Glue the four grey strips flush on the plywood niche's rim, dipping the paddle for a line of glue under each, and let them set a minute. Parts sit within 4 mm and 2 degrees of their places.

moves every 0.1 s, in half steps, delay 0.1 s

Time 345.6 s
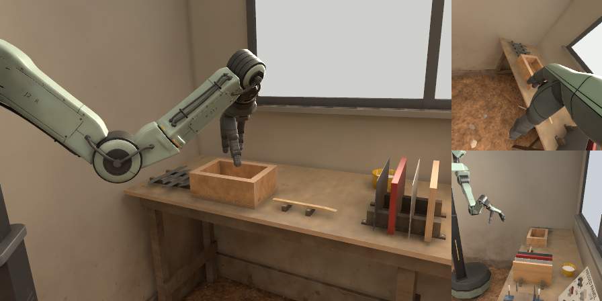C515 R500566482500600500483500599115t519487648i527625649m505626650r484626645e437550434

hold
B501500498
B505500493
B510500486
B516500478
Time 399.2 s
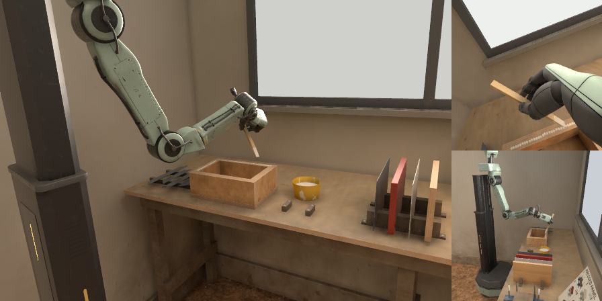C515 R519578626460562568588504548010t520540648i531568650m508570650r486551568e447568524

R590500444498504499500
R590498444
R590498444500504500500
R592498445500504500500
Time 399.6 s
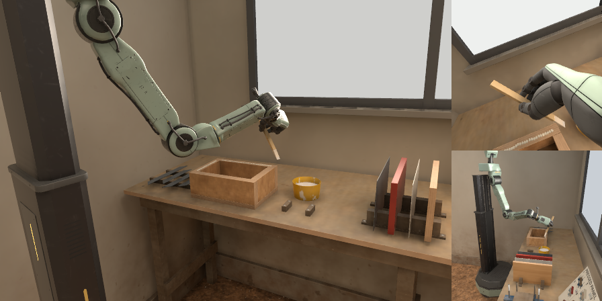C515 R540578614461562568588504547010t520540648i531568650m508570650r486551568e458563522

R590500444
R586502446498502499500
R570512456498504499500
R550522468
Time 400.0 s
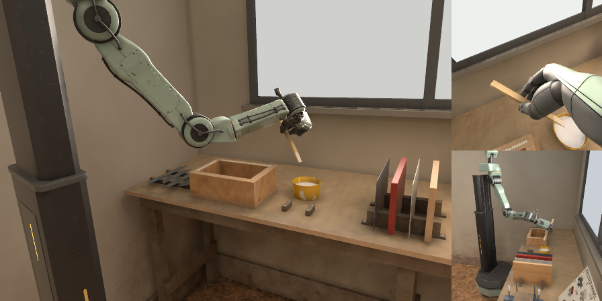C515 R559579602462562569589504545010t520540648i531568650m508570650r486551568e472556520

R526538483
R509546495
R501534498
hold
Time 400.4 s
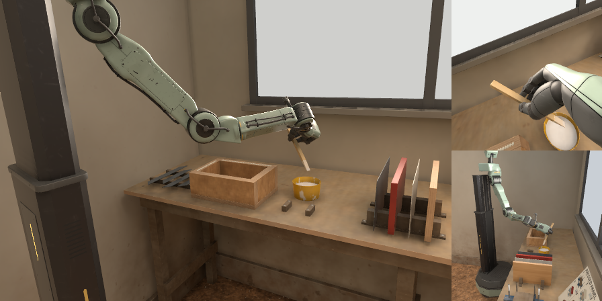C515 R564587598463562569589505544010t520540648i531568650m508570650r486551568e477552519

hold
hold
hold
hold
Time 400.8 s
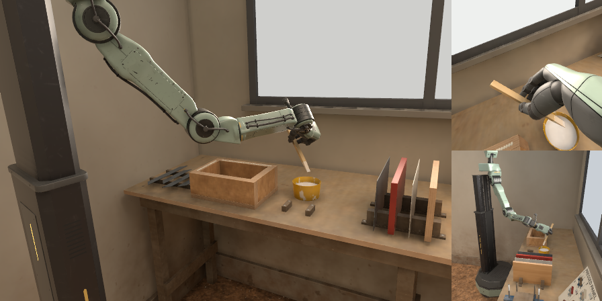C515 R565587598463562569590504544010t520540648i531568650m508570650r486551568e477552519

R499500502
hold
hold
hold
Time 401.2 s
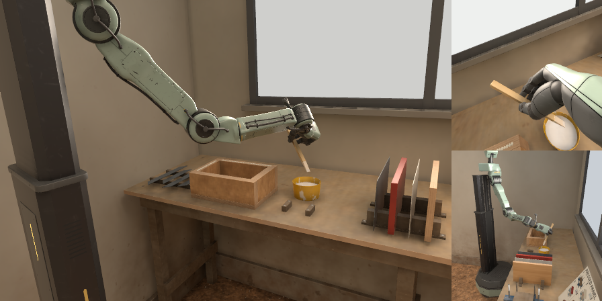C515 R564587598463562569590504544010t520540648i531568650m508570650r486551568e477552519

R500526500
R499554502501500498500
R499564502
R500564500501500498500
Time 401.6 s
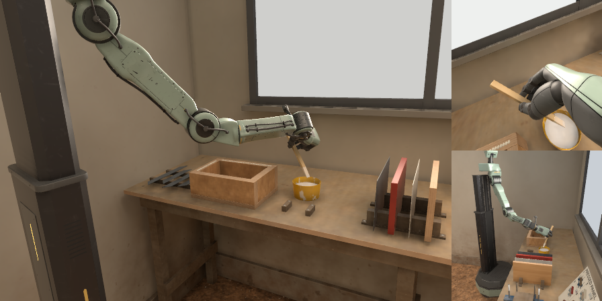C515 R564595599463562569590504544010t520540648i531568650m508570650r486551568e477552519

R501556498
R501544498
R500524500
R500502500
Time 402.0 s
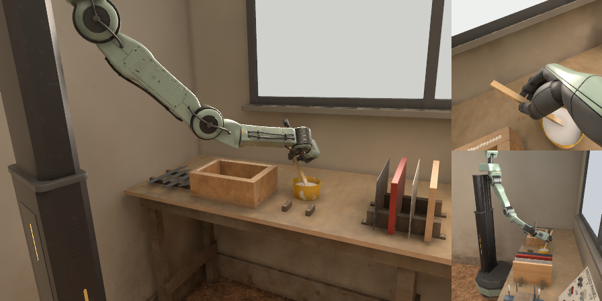C515 R564607598463562570589503545010t520540648i531568650m508570650r486551568e480550520

R500470500
R500444500
R500426500
R497418500
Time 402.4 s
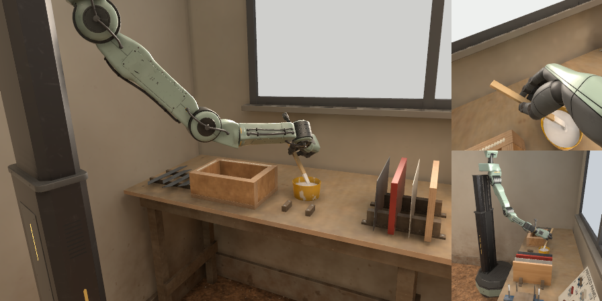C515 R565598598464562569590503544010t520540648i531568650m508570650r486551568e478551519

R488420499500498500500
R475428493500494500500
R450448486502490501500
R425470476502488501500
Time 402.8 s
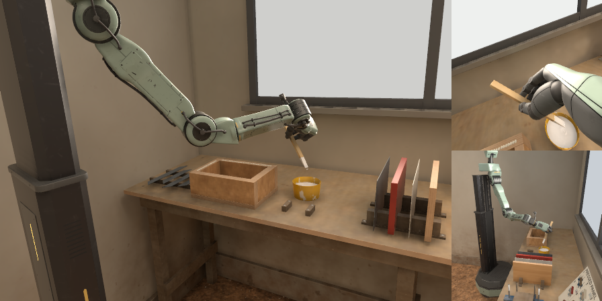C515 R560581597463563568589502546010t520540648i531568650m508570650r486551568e475554518

R407486473502486501500
R400496469502482501500
R397502469500482503500
R397502469500482503500
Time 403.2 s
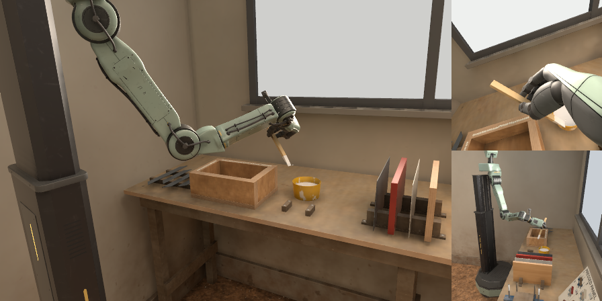C515 R539579591456563564583502555010t520540648i531568650m508570650r486551568e462563514

R398500468502480501500t503527490i496483493m500490495
R398500468502480501500
R398500468500482503500
R401502468500482503500
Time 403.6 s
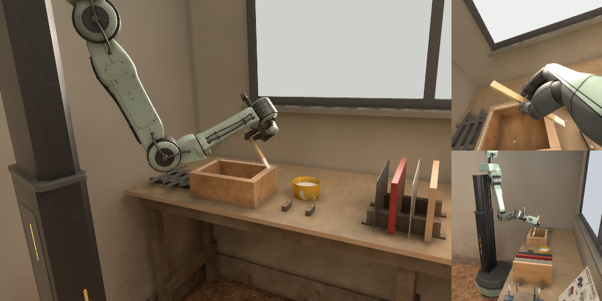C515 R516578583448563558576503565010t520540648i531568650m509570650r486551568e447570509

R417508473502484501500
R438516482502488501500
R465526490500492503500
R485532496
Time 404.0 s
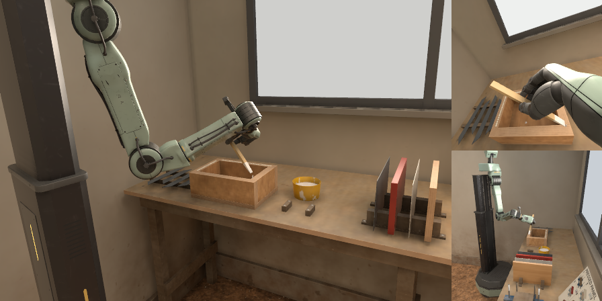C515 R500581578443562554570503571010t520540648i531568650m509570650r486551568e434574505

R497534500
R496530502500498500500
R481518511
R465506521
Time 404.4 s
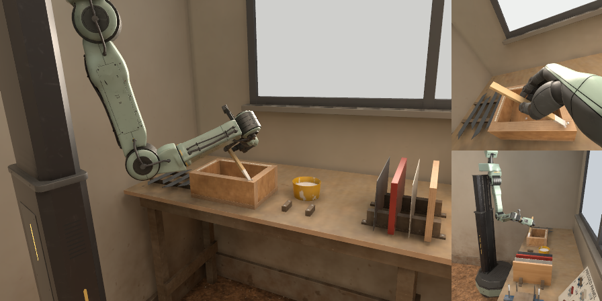C515 R498587578442562553569503573000t520548646i530563648m509566648r486551568e432574505

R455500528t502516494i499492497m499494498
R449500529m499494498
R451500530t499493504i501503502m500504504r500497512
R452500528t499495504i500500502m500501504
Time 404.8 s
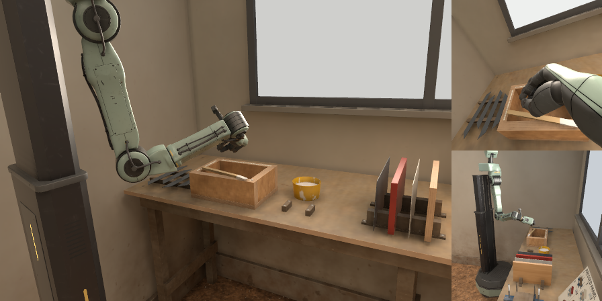C515 R488588584442562552569503573000t520552645i531562648m508562646r486551568e424575504

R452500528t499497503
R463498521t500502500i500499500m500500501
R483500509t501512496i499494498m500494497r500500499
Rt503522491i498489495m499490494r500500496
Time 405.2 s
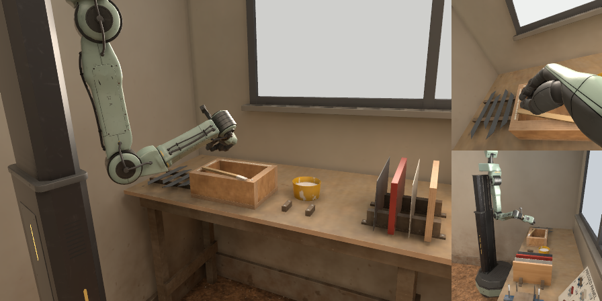C515 R479588590442562552569503573000t519549649i531562650m508563650r487548579e418576502

Rt503525489i497487495m499487493
Rt502519492i497491496m499490495
Rt501507498i499505502m499492493
Rt500480504i500528505m498485474r500500501
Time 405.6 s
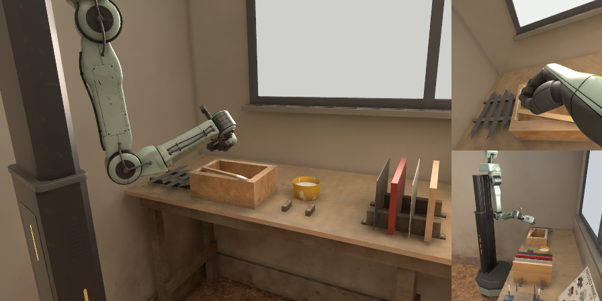C515 R479588590442562553569503573000t519552647i530561649m508561649r487548576e417576502

Rt498454504i496550503m499487454r500500503
Rt497442500i494554498m500496450r500500504
R500500500t501459498i491537494m501505469
Rt502476497i494519495
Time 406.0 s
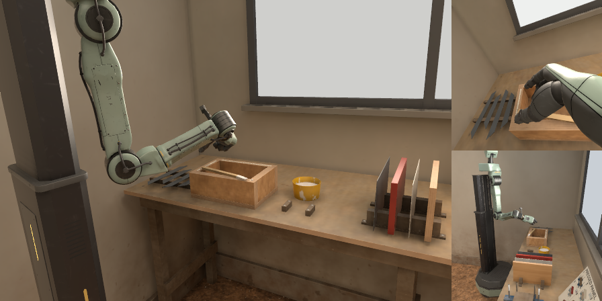C515 R479588590442562553569503573056t518505651i526613652m507549598r487548579e417576502

Rt501489498i495510497m501502495
Rt500492498
hold
R503500500497500495500t500504501i499497501
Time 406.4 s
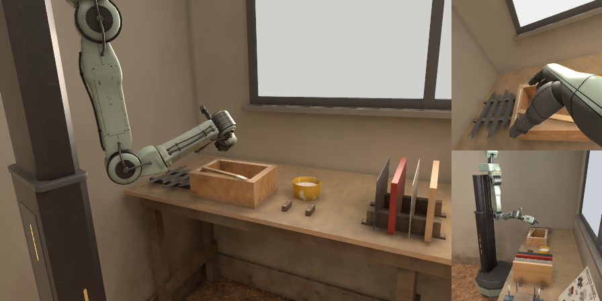C515 R479588590442562553569503573081t520488648i520625648m508553590r487548580e417576502

R507502498485500483500t500509501i500493502
R511504496477500474500t500512501i500490502
R514506496475500473500t500512500i500489501
R515506497475498473500t500510500i500490500
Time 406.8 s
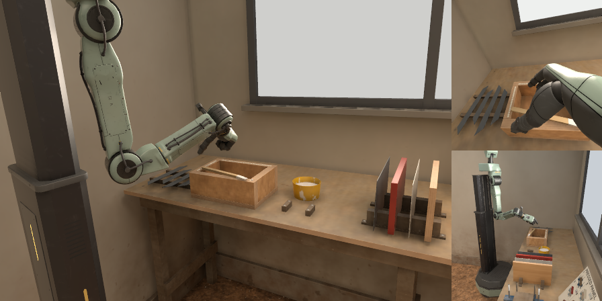C515 R481589589451575544569502572067t520498649i520616650m508553590r487548580e418576502

R514506496475498473500t500510500i500490500
R514506496474500472500t500509498i500490499
R512508497475500470500t500510491i500490494
R512508497477498471500t501511484i500490488
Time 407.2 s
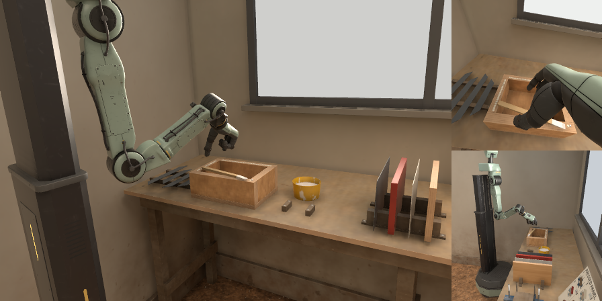C515 R485591587469591528569502572048t520511648i520603650m508553590r487548580e419576504

R511510496475498473500t502510482i501491484
R512512497474500472500i502491486
R512518497477500471500t501506494i502491491
R510528497479498475500t501507499i502490497
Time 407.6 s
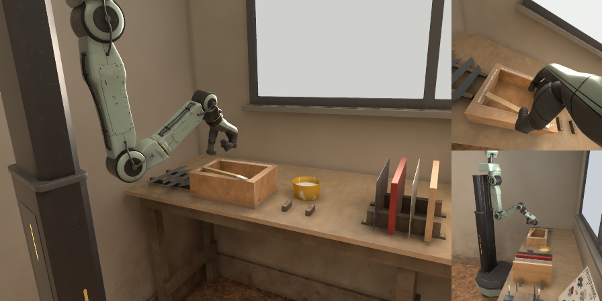C515 R489594585490599509569501572029t522522630i522589632m508553590r487548580e419576505

R504542498485498483500t500510499i501494499
R503542500493500492500t500508500i501495500
R501524498t500502501i500499500
Rt500498499i501493498m500500498r500500499
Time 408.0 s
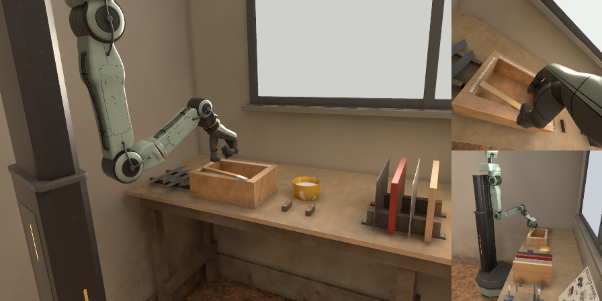C515 R491603585500600500568501573016t522532629i523581630m508553590r487548580e417576503

R500500500t500496500i500498500m500500499r500500501
Rt500501499m500499500
Ri500499500m500500501r501500500
Rt501509497i501492497m500500497r500500497
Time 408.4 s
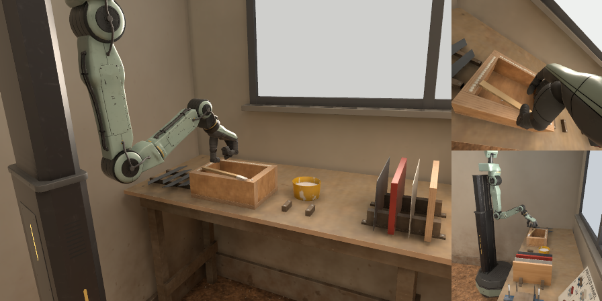C515 R491603585500600500569500573016t522530629i523579630m508552589r487548580e416576503

Rt500501500i500501500m500500501r500500499
Rt500501501m500500501
Ri499505502r500500502
hold
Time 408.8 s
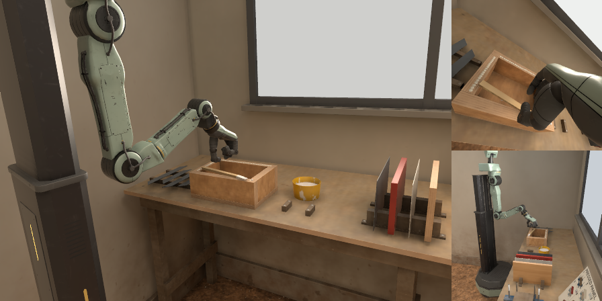C515 R491603585500600500569500573012t522534628i523578630m508552589r487548579e416576503

hold
hold
hold
hold
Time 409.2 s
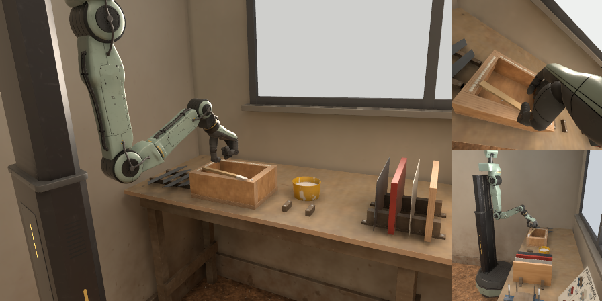C515 R491603585500600500569500573012t522534629i523579630m508552590r487548580e416576503

R501500498
hold
hold
R500520500
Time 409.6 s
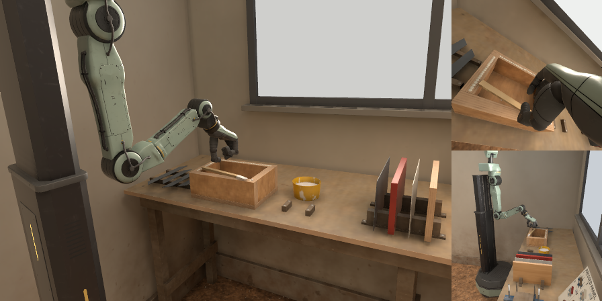C515 R491603584500600500569500573012t522534629i523579630m508552590r487548580e416576503

R500538500
R500546500
R503546500
R503536500
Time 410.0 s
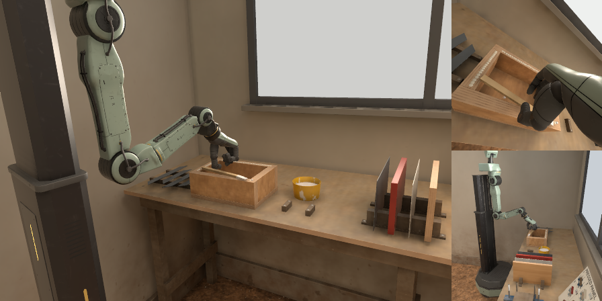C515 R491611584499600500568501573013t522534629i523579630m508552590r487548580e415576501

R500526500
R498520499
R498516499
R500510500
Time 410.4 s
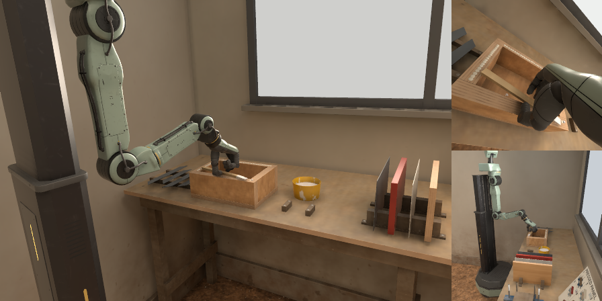C515 R491617584499600500568500573012t522534629i523579630m508552590r487548580e414576500

hold
hold
Rt500501501i500498500
Rt500505500i501495500
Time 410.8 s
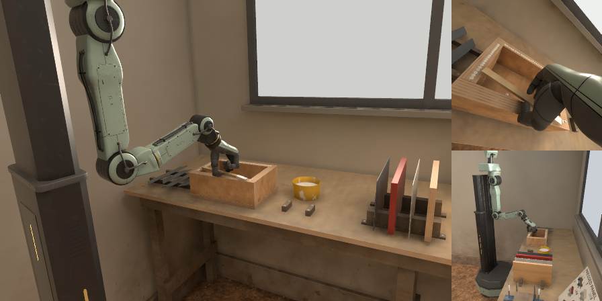C515 R491617584500600500569500573012t522534628i523579630m508552590r487548580e414576500

hold
Ri501495500
Ri500495500
Rt500501501i500495500
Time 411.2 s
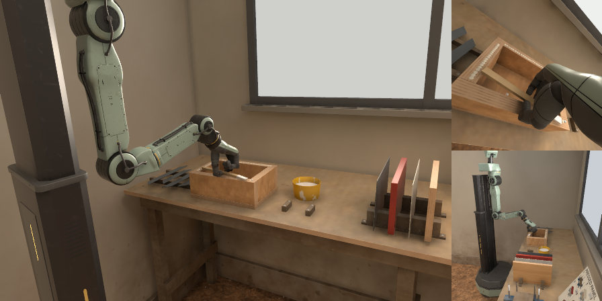C515 R491617584500600500569500573005t522539628i524574631m508552590r487548580e414576500

Rt500501501i500495500
Rt500498500i500499499r500500499
Rt501500499i501498498m500500497r500500497
Rm500500496r500500496
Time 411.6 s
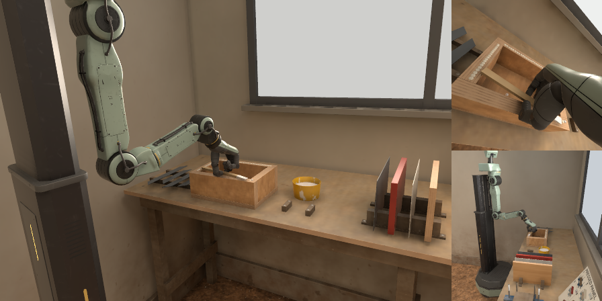C515 R491617584500600500569500573004t522538628i524571631m508552590r487548580e414576500

Rt501503500i501497499
Ri500497499m500500496r500500496
Rm500500496
Rt500502500i500497499m500500496r500500497
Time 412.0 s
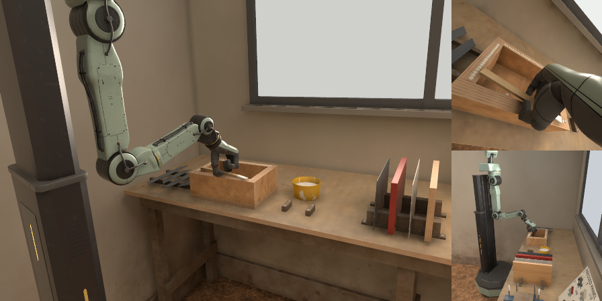C515 R491617584500600500569500573003t523539627i524570630m508552584r487548575e414576500

Rm500500496r500501497
R500500500m500500496r500501497
R500494500
R500488500t500503500i500496499m500501498r500501498
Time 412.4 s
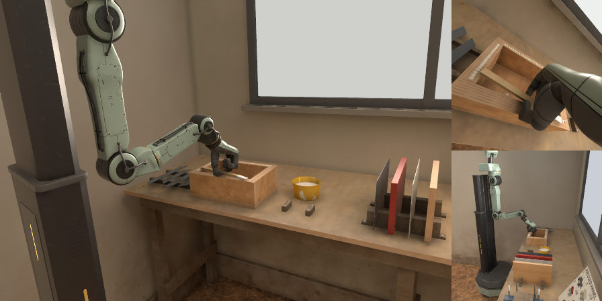C515 R491617584499600500569500573003t522539628i524570630m508553579r487549571e414576500

R502484501
R500484500
R500484500
R500484500
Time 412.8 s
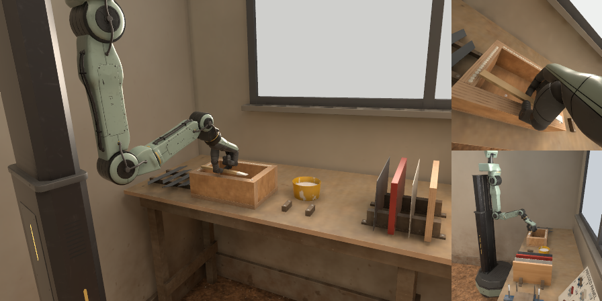C515 R491614584500600500569500573004t522539628i524570631m508553578r487550570e414576501

R500482500
R500478500
R502470501
R500466500
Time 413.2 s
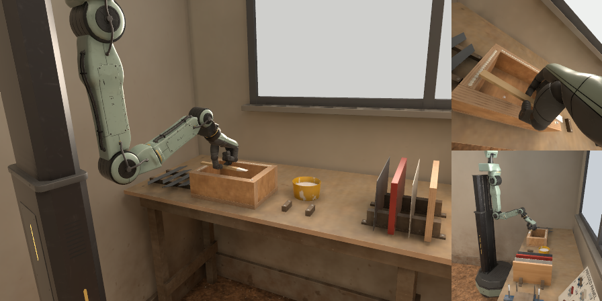C515 R491609584500600500569500573004t522539628i524570631m508553578r487550570e415576501

R500478500
hold
hold
hold
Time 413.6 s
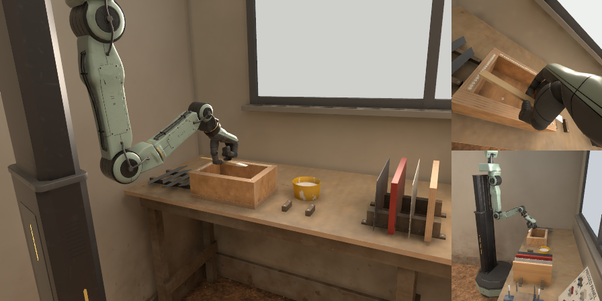C515 R491605584500600500569500573004t522539628i524570631m508553578r487550570e416576502

R526500487500498500500
R555500472500496500500
R574500461500496500500
R581500459500496500500
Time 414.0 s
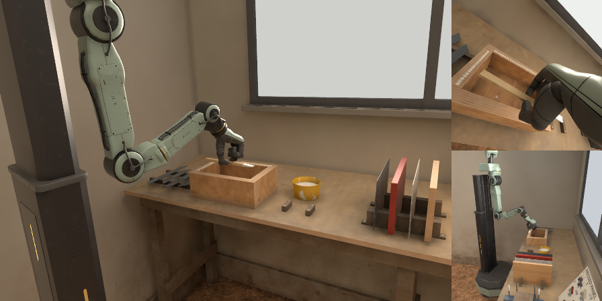C515 R499606580500600500567500574004t522539628i524570631m508553578r487550570e418576504

R583500456500494500500
R582498458500494500500
R582498458500496500500
R583500456500496500500
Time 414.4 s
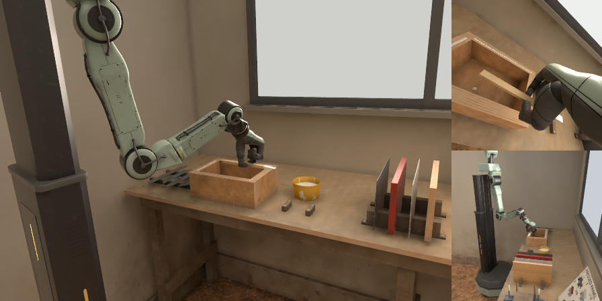C515 R518605571499600501564500577004t522539628i524570631m508553578r487550570e428575508

R583500456500494500500
R582498458500494500500
R582498458500496500500
R582500458500496500500
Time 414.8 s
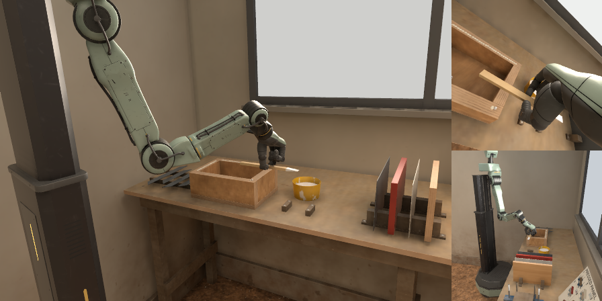C515 R536606561498600501560500580004t522539628i524570631m508553578r487550570e442572509

R582500458500494500500
R582500458500496500500
R578510459500496500500
R568526465500496500500
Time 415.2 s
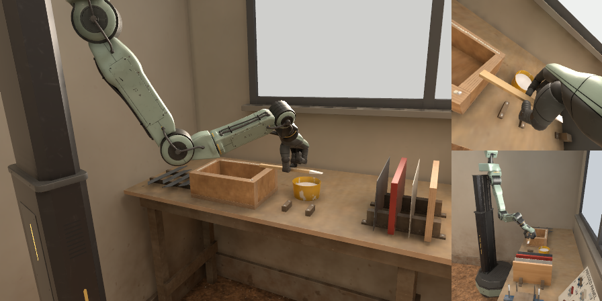C515 R554606551497600501557501582004t522539628i524570631m508553578r487550570e458566509

R546546478
R526562487
R508572496
R500574500500500497500
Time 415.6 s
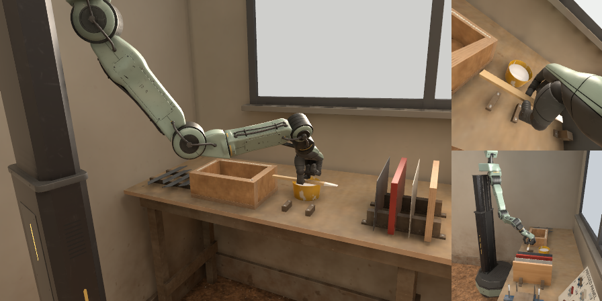C515 R564617547496600501556501583004t522539628i524570631m508553578r487550570e468561507

R497570500
R497558500
R499532502
hold
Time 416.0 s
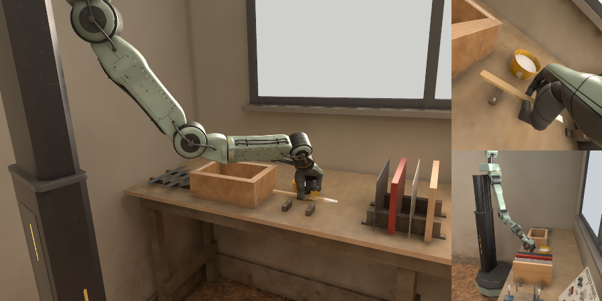C515 R564631547496600501556501583004t522539628i524570631m508553578r487550570e469560507

Rt501504498i501496498r500501500
hold
hold
hold
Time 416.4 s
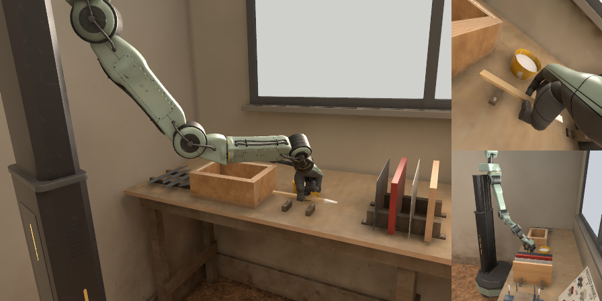C515 R563631547497600501556501583003t522539628i524570631m508553578r487551569e468560508

R498516499
R498532499503498500500
R500530500
R501518498
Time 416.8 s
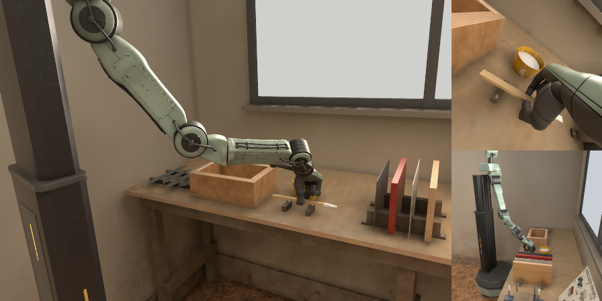C515 R563636547497600502555500583003t522539628i524570631m508553578r487551569e469560507

R500512500
R500510500t500502500i500497499
R500506500t500501500i500499500
R500504500t500499500i500501500
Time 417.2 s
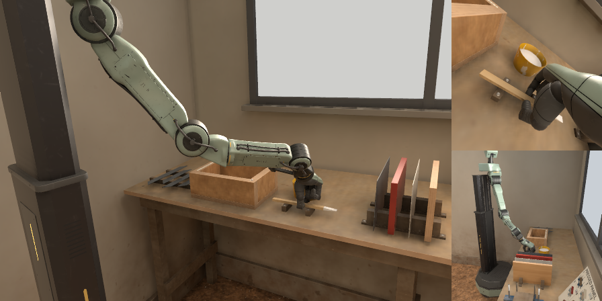C515 R563639547497600502555500583003t522539628i524570631m508553578r487551569e470559507

R500504500
Rt500499500i500501500
Rt500499500i500501500
Rt500496500i500503499
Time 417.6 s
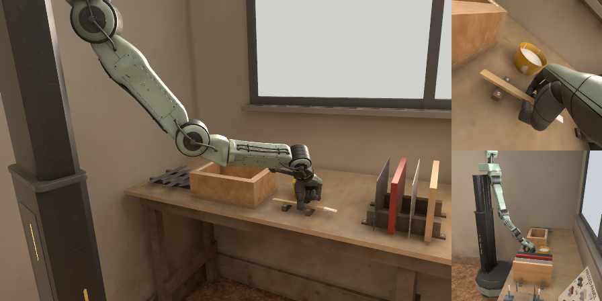C515 R563639547497600502555500583005t522538628i524571631m508553578r487551569e471559507

Rt500493501i499509499m500499503r500499503
Rt500493500i499509499m500499507r500498506
Rt500496500m500500507r500498508
Rt501500500m500500507
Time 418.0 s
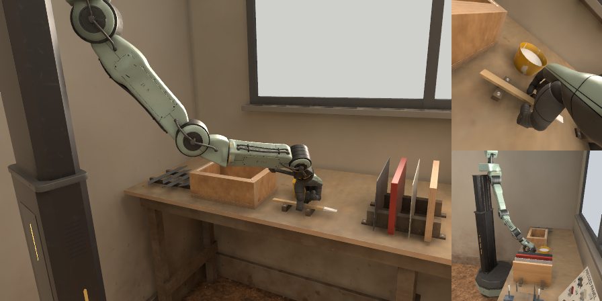C515 R563639547497600502555500583016t522531628i523580630m508552583r487550574e470559507

Rt500501500m500500505r500499504
Rm500500504
R500498500r500500502
R500486500r500500501
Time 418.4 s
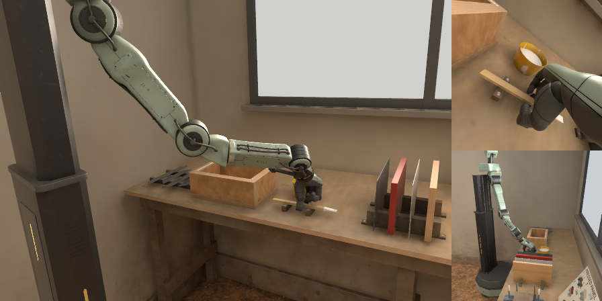C515 R563639547497600502555500583016t522531628i523581630m508552589r487548579e470559507

R499474502
R495466503
R488458506
R480442510503498500500
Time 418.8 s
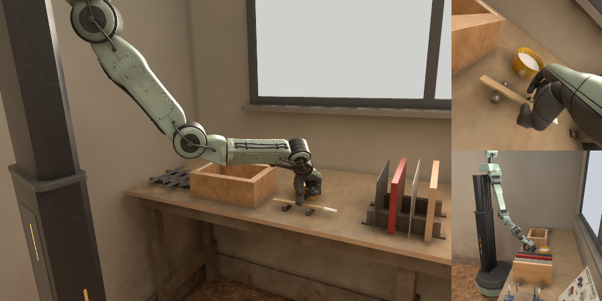C515 R563633547497600502555499583017t522531628i523581630m508553589r487548580e468560507

R474430513
R477438513503498500500
R481454511
R489476507
